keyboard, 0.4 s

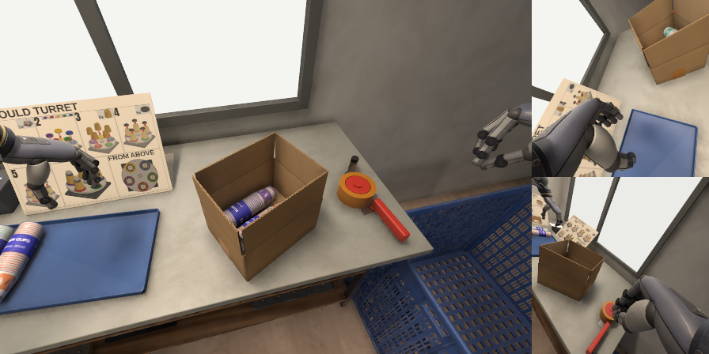R 369 283 315, -33 94 7, -58 -26 77, 0, tips 15 41 124, 21 51 126, 4 49 125, -12 51 122, -28 53 109. L -382 376 326, -9 99 -12, -53 -15 -84, 62, tips 15 -8 124, 21 -85 126, 4 -85 125, -13 -86 122, -28 -87 109. Base. Head 4 46. Camera 1391, 0 72 70, 100 0 0

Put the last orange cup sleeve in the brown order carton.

L> a102 f40 s20 e21
